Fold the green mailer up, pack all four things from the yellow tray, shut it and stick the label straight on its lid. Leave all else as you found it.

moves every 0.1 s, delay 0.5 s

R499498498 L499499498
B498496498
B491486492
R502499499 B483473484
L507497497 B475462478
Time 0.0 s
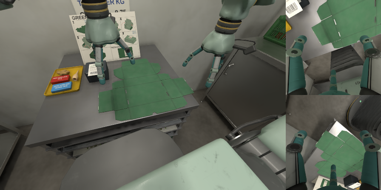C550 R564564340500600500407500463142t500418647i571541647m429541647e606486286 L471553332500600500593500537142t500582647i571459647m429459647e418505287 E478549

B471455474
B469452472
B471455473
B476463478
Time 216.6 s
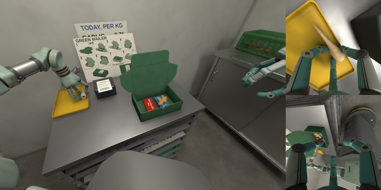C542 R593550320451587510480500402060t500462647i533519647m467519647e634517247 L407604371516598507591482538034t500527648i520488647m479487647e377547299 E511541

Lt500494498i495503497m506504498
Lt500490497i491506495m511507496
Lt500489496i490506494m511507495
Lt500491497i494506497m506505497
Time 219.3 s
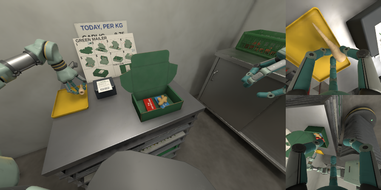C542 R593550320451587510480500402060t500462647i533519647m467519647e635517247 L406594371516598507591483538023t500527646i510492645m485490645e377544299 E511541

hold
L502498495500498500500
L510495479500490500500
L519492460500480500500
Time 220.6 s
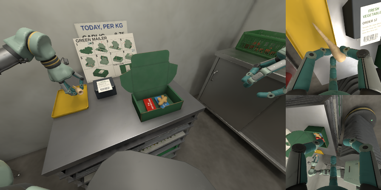C542 R593550320451587510480500402060t500462647i533519647m467519647e635517247 L416583351513598512572483567023t500527646i510492645m485490645e370542288 E511541

L566501471500466499500
L566501472500466499500
L566501472500466499500
L567501477499465499500
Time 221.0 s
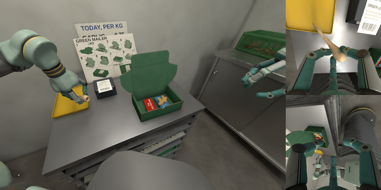C542 R593551320451587510480500402060t500462647i533519647m467519647e635517248 L431581335507598517542482589022t500527646i510493644m485491645e370541288 E511541

L568501484499464499500
L569501497500464500500
L568501508500464500500
L567501518500465499500
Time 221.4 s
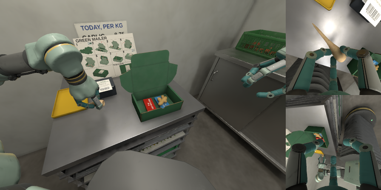C542 R593551320451587510480500402060t500462647i533519647m467519647e634517247 L451581326501598518506482598022t500527646i510493644m485491644e383536304 E511541

L565501524500466499500
L562502529500466499500t500491497i502505500m498504501
L559502534500467500500
L551503540501475500500t500489496i501506499m499505500
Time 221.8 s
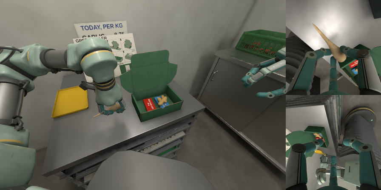C542 R593551320451587510480500402060t500462647i533519647m467519647e634517247 L473582321494598516469483593022t500527646i510493644m485491644e408533322 E511541

L541505546501484500500t500486495i499508498m501506498
L529512548501492499500t500486494i498509497m502507497
L518520544t500487495
L509529530t500488495i499509497m501506498
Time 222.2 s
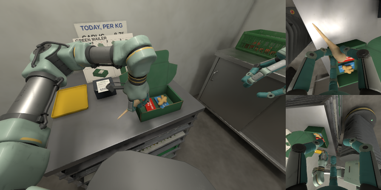C542 R593551320451587510480500402060t500462647i533519647m467519647e634517247 L494583328488599513436483575022t500527647i510493644m484491645e432533330 E511541

L503534517
L501532506
L500527501t500491497i502505499m498504500
L499517499
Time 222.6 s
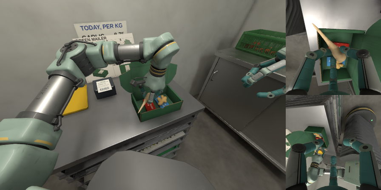C542 R592551320451587510480500402060t500462647i533519647m467519647e634517247 L509585341485598510420482558022t500527646i510493645m485491645e447534331 E511541

hold
Lt500489496
hold
hold
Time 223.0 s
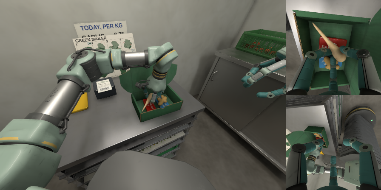C542 R592551320451587510480500402060t500462647i533519647m467519647e634517247 L512595349486599510420483557022t500527646i510493644m485491645e451541332 E511541

hold
hold
L498498499
hold
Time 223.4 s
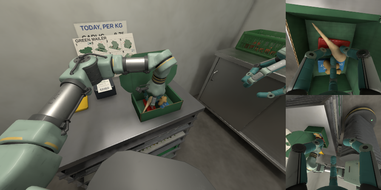C542 R592551320451587510480500402060t500462647i533519647m467519647e634517247 L512599349486599510420483557023t500527646i510493644m484491645e450544333 E511541

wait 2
Lt500492498i500503500m499503500
Lt500497499i500501500m500501500
Lt500501500i501500500m499500500
Lt500502500i502499500m498499500
Lt500503500i504499500m496499500
Lt500504500i505498500m496498500
Lt500507500i515493501m490495501
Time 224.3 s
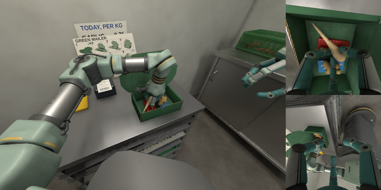C542 R592551320451587510480500402060t500462647i533519647m467519647e634517247 L512599349486599510420483557023t500527647i510492645m484490645e450544333 E511541

Lt500503500i514493502m491495501
Li512494502m492496501
hold
Lt500499500
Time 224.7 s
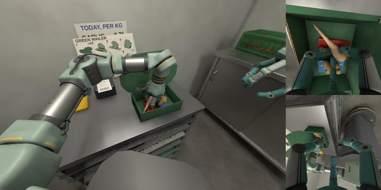C542 R592551320451587510480500402060t500462647i533519647m467519647e634517247 L512599349486599510420483557028t500530647i513491645m482489645e450544333 E511541

Lm499499500
hold
hold
hold
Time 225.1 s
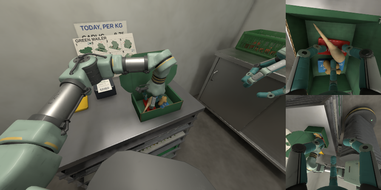C542 R592551320451587510480500402060t500462647i533519647m467519647e634517247 L512599349486599510420483557049t500534647i527484646m473484646e450544333 E511541

hold
L498497499i501500500
L498483499
L498468497
L495459488
L491459475
L483468460500501500500
L474477451500504498500
